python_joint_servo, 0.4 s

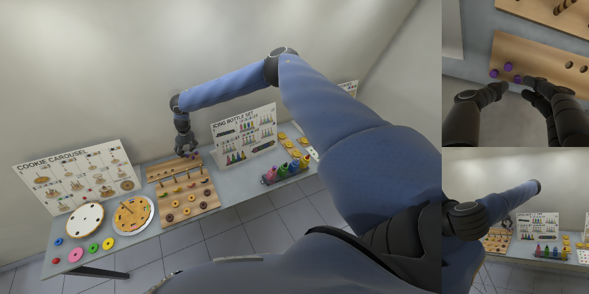R joints 85 16 -115 86 -59 -8 50, 810 11 66, 11 4 -99, -33 94 0, 24, tips 0 -24 177, 15 23 178, -15 23 178. Torso joints 874. Base. Head -15 50. Camera 140 -17 884, 61 -17 -77, -26 -97 0
arm.servo_j([1.489, 0.282, -2.003, 1.498, -1.035, -0.144, 0.880])
arm.gripper.move(0.024)
arm.move_thumb(0.000, -0.024, 0.177)
arm.move_index(0.015, 0.023, 0.178)
arm.move_middle(-0.015, 0.023, 0.178)
torso.move(0.874)
base.move(0.000, 0.000, 0.000)
head.move(-0.260, 0.874)

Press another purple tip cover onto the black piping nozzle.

arm.servo_j([1.470, 0.275, -2.007, 1.480, -1.023, -0.152, 0.870])
arm.gripper.move(0.025)
arm.move_index(0.015, 0.022, 0.178)
head.move(-0.257, 0.874)
